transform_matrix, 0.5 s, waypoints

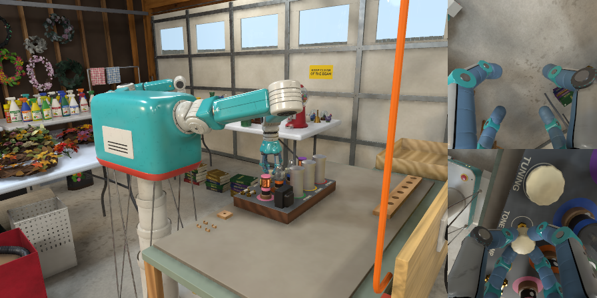R 286 -406 107, 0 -1 -100, -41 -91 0, 20, tips 0 -15 122, 17 0 122, 0 18 123, -17 0 123. L 523 341 208, 14 14 -98, -11 99 13, 63, tips 0 38 123, 38 0 123, 0 -38 123, -39 0 123. Base. Camera -770 -1067 546, 73 63 -27, 64 -77 -4
right matrix: 0.911 -0.412 0.004 0.286 -0.412 -0.911 -0.005 -0.406 0.005 0.003 -1.000 0.107; gripper: 0.020; thumb: 0.000 -0.015 0.122; index: 0.017 0.000 0.122; middle: 0.000 0.018 0.123; ring: -0.017 0.000 0.123
left matrix: -0.985 -0.106 0.140 0.523 -0.086 0.986 0.141 0.341 -0.153 0.127 -0.980 0.208; gripper: 0.063; thumb: 0.000 0.038 0.123; index: 0.038 0.000 0.123; middle: 0.000 -0.038 0.123; ring: -0.039 0.000 0.123
base: 0.000 0.000 0.000

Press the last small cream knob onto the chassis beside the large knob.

right matrix: 0.911 -0.412 0.003 0.285 -0.412 -0.911 -0.005 -0.406 0.005 0.003 -1.000 0.088; gripper: 0.005; thumb: 0.000 0.010 0.106; index: -0.017 0.002 0.097; middle: -0.001 -0.021 0.092; ring: 0.020 0.002 0.094
left matrix: -0.985 -0.103 0.139 0.523 -0.084 0.987 0.137 0.341 -0.152 0.123 -0.981 0.208; gripper: 0.064; middle: 0.000 -0.039 0.123; ring: -0.038 0.000 0.123
base: 0.000 0.000 -0.001
